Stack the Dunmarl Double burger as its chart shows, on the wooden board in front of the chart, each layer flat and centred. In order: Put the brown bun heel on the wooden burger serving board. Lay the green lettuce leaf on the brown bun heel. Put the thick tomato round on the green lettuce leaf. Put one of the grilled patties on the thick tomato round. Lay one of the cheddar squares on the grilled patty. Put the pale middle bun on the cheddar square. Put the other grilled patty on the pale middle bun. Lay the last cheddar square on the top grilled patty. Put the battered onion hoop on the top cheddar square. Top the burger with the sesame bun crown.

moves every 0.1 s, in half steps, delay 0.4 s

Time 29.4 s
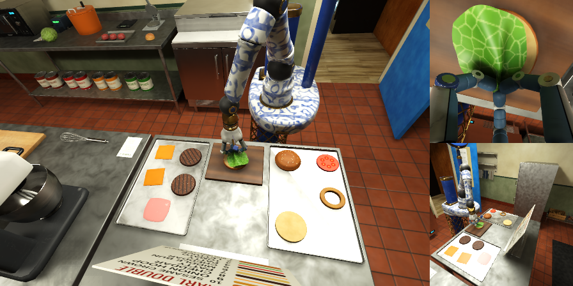C548 R502680392501600492408504538004t500484626i508501622m494501621e535546420

R501462501473500497500
R503460500475500496500
R501464499478500496500
R500472497479500498500e504492537
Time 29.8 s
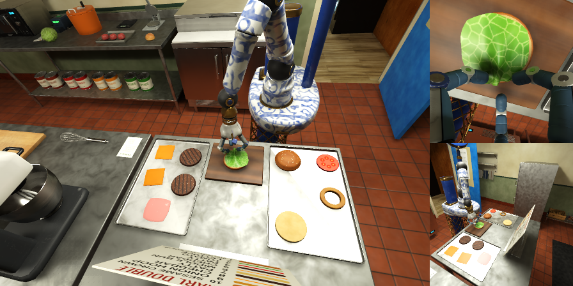C548 R502675393503598480408510538043t500470633i525515632m475515632e533542431

R500480497485500498500e501494528
R500484500490500498500
R501492499494500500500
R501498499497500500500
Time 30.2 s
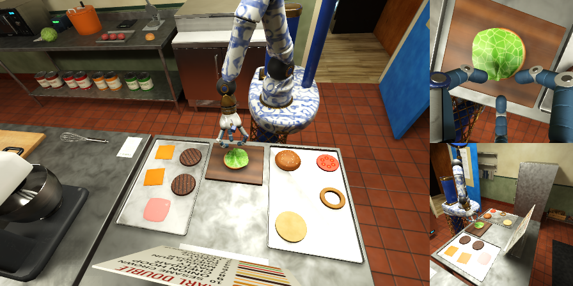C548 R503667392505593463408519535044t500470633i526515632m474515632e535539441

R500500500
hold
R503500497t500498500i502501501m498501501
R515498487504492502500t500495504i507504507m493504507
